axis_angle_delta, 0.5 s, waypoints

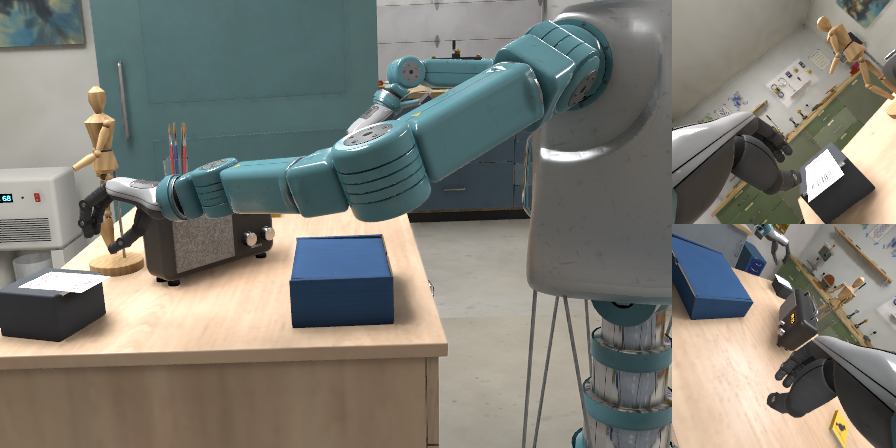R 571 -69 150, 0 0 -100, 50 86 0, 20, tips 15 29 124, 21 64 126, 4 64 125. L 614 553 155, 60 22 -77, -72 -26 -64, 24, tips 15 -27 125, 21 -67 126, 4 -66 125. Base. Camera -311 1187 439, 59 -77 -25, -80 -60 -4

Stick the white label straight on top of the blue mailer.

right position: 0.0 0.0 0.0; gripper: 2.0; thumb: 0.0 0.0 0.0; index: 0.0 0.0 0.0; middle: 0.0 0.0 0.0
left position: 1.3 -0.1 -6.6; rotation: 0.34 -0.94 -0.03 13.6; gripper: 2.5; thumb: 0.0 0.1 0.0; index: 0.0 -0.1 -0.1; middle: 0.0 0.0 -0.1
base: 0.0 0.0 0.0
